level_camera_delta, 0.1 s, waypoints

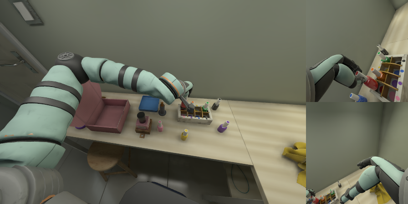R 310 71 66, -37 66 65, 89 4 46, 81, tips 13 -10 103, 18 89 104, 3 90 105. L 124 342 323, 17 96 21, -61 27 -75, 10, tips 13 -26 104, 18 -49 105, 3 -48 105. Base. Head 19 36. Camera 473, -6 75 66, 100 8 0

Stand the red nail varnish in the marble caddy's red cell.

R500500500500500500500 L502515500500498500490t501495499i500503499m500500500 B500500500 E496495
